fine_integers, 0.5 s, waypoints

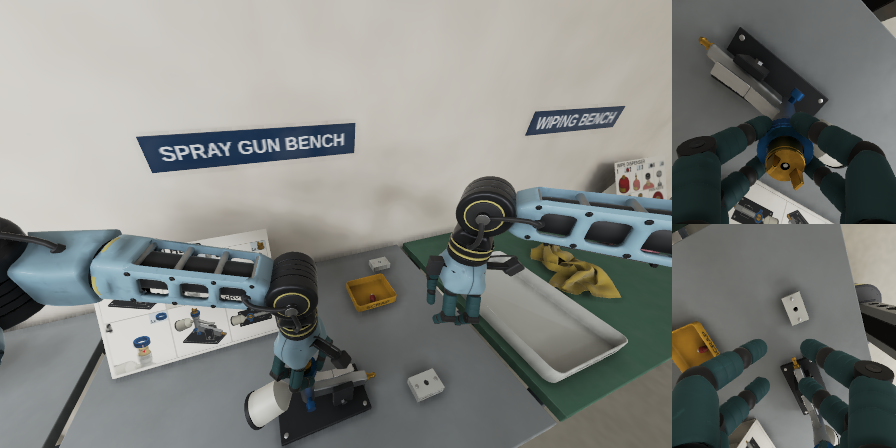R 410 -232 261, 1 0 -100, -99 13 -1, 26, tips 19 -21 131, 19 21 131, -19 21 131, -19 -21 131. L 363 34 175, 0 0 -100, -79 62 0, 13, tips 23 12 128, 19 -17 130, -19 -19 130, -19 22 130. Base. Camera 143 -10 633, 84 -5 -54, -7 -100 0
40953,-23248,26055,-20688,23558,-26,2616,1879,-2120,13131,1857,2116,13117,-1857,2059,13074,-1857,-2062,13082,36288,3430,17479,13762,-28221,-30,1306,2261,1226,12761,1857,-1699,12966,-1857,-1884,13004,-1857,2158,13050,0,0,0

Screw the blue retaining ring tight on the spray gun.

40925,-23125,26092,-20695,23560,-41,2607,1884,-2099,13065,1857,2157,13124,-1857,2093,13083,-1857,-2124,13067,36320,3527,17637,14190,-28014,-29,328,1958,1756,12880,1857,-1382,12756,-1857,-1298,12709,-1857,1355,12749,-11,-3,0
